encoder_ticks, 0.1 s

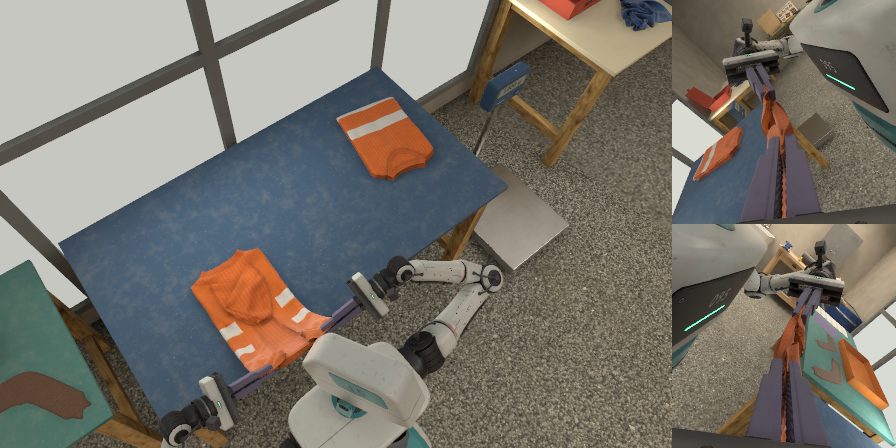R joints 42 80 -13 143 -35 47 -66, 257 -66 321, 3 96 -27, 85 11 51, 5. L joints 21 64 16 135 -38 71 -62, 260 123 322, -2 -96 -26, -84 16 -51, 5. Torso joints 271. Base. Camera -83 217 1684, 37 -32 -87, -62 -79 3
2523,2953,1906,3673,1655,2581,1301,5,2285,2773,2234,3585,1613,2852,1341,5,271,0,0,2048

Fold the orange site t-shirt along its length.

2598,2937,1885,3665,1654,2600,1381,0,2324,2801,2223,3579,1645,2838,1381,1,271,0,0,2048
